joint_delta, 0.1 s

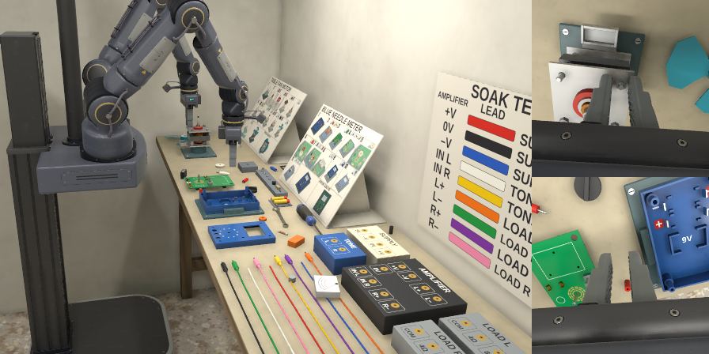R joints -4 40 6 110 -38 40 52, 433 -148 115, 0 0 -100, -21 -98 0, 16. L joints -18 36 -53 115 19 33 141, 379 351 118, 0 0 -100, -4 100 0, 16. Torso joints 575. Base. Camera 44 -1730 646, 28 90 -34, 96 -29 3

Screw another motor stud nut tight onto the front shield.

L501501501499501500500484 B500500500
